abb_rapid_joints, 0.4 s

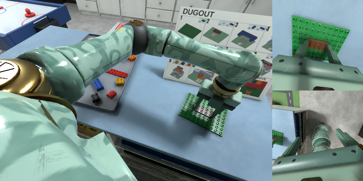R joints 158 75 -99 129 -112 148 -141, 339 -323 295, 0 0 -100, -63 -78 0, 110. L joints 98 22 -90 91 115 -105 119, 551 73 25, 1 0 -100, 29 -96 0, 57. Torso joints 179. Base. Head 50 51. Camera 191 58 444, 41 48 -78, 76 -65 0
T_ROB_R: MoveAbsJ [157.8,75.4,-98.7,128.9,-112.3,147.9,-140.7], vmax, fine, tool0;
T_ROB_R: g_MoveTo 110.0;
T_ROB_L: MoveAbsJ [97.7,21.9,-89.5,90.6,114.6,-105.4,119.1], vmax, fine, tool0;
T_ROB_L: g_MoveTo 56.5;
Set_torso [179.3];
Set_base [0.0,0.0,0.0];
Set_head [49.6,51.1];

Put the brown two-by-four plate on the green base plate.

T_ROB_L: MoveAbsJ [97.7,21.9,-89.5,90.5,114.7,-105.5,118.9], vmax, fine, tool0;
T_ROB_L: g_MoveTo 71.5;
